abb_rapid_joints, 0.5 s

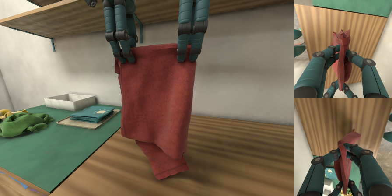R joints 117 39 -74 96 101 -91 -98, 433 15 325, 21 0 -98, -98 -2 -21, 0, tips 0 -8 144, 12 8 147, -12 9 147. L joints 100 63 -58 113 -82 100 75, 430 149 326, 21 0 -98, 98 2 21, 3, tips 0 11 145, 12 -9 147, -12 -9 147. Torso joints 480. Base. Head 18 14. Camera 197 28 286, 92 29 -25, 30 -95 0
T_ROB_R: MoveAbsJ [117.5,38.7,-74.3,96.4,100.9,-91.4,-97.8], vmax, fine, tool0;
T_ROB_R: g_MoveTo 0.0;
T_ROB_R: Set_thumb [0.0,-7.9,143.9];
T_ROB_R: Set_index [11.5,8.3,147.4];
T_ROB_R: Set_middle [-11.5,8.8,146.8];
T_ROB_L: MoveAbsJ [100.0,62.5,-57.8,112.8,-82.2,100.3,75.0], vmax, fine, tool0;
T_ROB_L: g_MoveTo 2.6;
T_ROB_L: Set_thumb [0.0,10.9,145.1];
T_ROB_L: Set_index [11.5,-8.7,147.0];
T_ROB_L: Set_middle [-11.5,-8.8,147.3];
Set_torso [480.5];
Set_base [0.0,0.0,0.0];
Set_head [17.5,14.2];

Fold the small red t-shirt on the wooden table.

T_ROB_R: MoveAbsJ [117.4,37.6,-75.7,90.5,93.6,-89.5,-101.8], vmax, fine, tool0;
T_ROB_R: Set_thumb [0.0,15.9,129.7];
T_ROB_R: Set_index [11.5,-14.8,135.4];
T_ROB_R: Set_middle [-11.5,-11.7,135.5];
T_ROB_L: MoveAbsJ [100.4,60.3,-59.2,106.3,-90.6,98.0,68.8], vmax, fine, tool0;
T_ROB_L: g_MoveTo 0.0;
T_ROB_L: Set_thumb [0.0,-15.0,130.2];
T_ROB_L: Set_index [11.5,14.0,135.1];
T_ROB_L: Set_middle [-11.5,14.6,134.7];
Set_base [-0.3,0.2,0.0];
